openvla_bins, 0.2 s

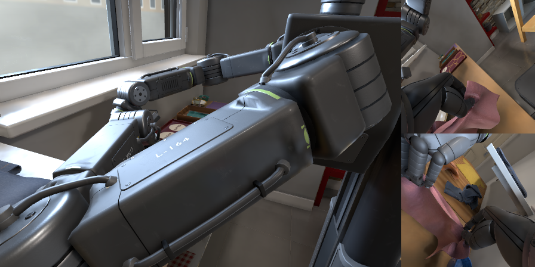R -240 83 662, -20 86 48, -34 39 -85, 0, tips 17 40 100, 18 48 106, 4 31 101, -11 39 102, -23 40 92. L -98 113 614, -9 89 44, -35 39 -85, 0, tips 16 -38 100, 15 -49 105, 4 -37 105, -11 -38 103, -23 -39 92. Base. Camera 514, 5 -90 -43

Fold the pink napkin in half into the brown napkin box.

128 128 128 128 128 128 0 128 128 128 127 127 127 128 128 128 128 128 128 128 128 128 128 128 128 128 128 128 0 128 128 128 128 128 128 128 128 128 128 128 128 128 128 128 128 128 128
